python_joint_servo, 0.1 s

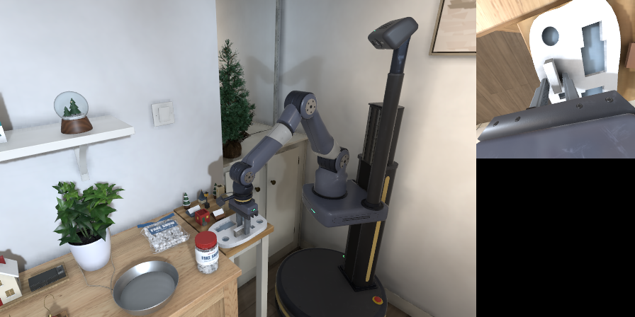R joints -27 47 74 0 59 -3, 521 239 32, 0 0 -100, 50 -87 0, 29. Torso joints 447. Base. Camera 667 1070 648, -15 -92 -37, -99 17 -2
arm.servo_j([-0.477, 0.817, 1.290, 0.001, 1.036, -0.047])
arm.gripper.move(0.029)
torso.move(0.447)
base.move(0.000, 0.000, 0.000)

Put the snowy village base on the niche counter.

arm.servo_j([-0.476, 0.816, 1.288, 0.005, 1.041, -0.054])
